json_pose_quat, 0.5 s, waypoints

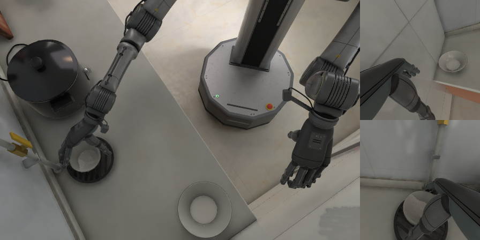R 802 -596 863, 45 21 -87, 50 -86 5, 114, tips 18 -17 146, 27 141 141, 5 143 146, -16 139 140, -34 125 121. L 708 38 1095, 0 0 -100, -100 0 0, 114, tips 18 13 147, 25 -124 148, 5 -124 149, -15 -125 145, -33 -123 122. Camera 945 -226 1918, -32 -7 -94, -22 98 0
{"right": {"position": [0.802, -0.596, 0.863], "rotation": [0.043, -0.931, -0.258, -0.255], "gripper": 0.114, "thumb": [0.018, -0.017, 0.146], "index": [0.027, 0.141, 0.141], "middle": [0.005, 0.143, 0.146], "ring": [-0.016, 0.139, 0.140], "little": [-0.034, 0.125, 0.121]}, "left": {"position": [0.708, 0.038, 1.095], "rotation": [0.000, 0.707, -0.707, -0.001], "gripper": 0.114, "thumb": [0.018, 0.013, 0.147], "index": [0.025, -0.124, 0.148], "middle": [0.005, -0.124, 0.149], "ring": [-0.015, -0.125, 0.145], "little": [-0.033, -0.123, 0.122]}}

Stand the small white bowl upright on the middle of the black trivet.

{"right": {"position": [0.782, -0.597, 0.927], "rotation": [0.062, -0.934, -0.248, -0.252], "thumb": [0.019, -0.018, 0.146], "index": [0.028, 0.144, 0.139], "ring": [-0.017, 0.139, 0.141], "little": [-0.034, 0.126, 0.120]}}
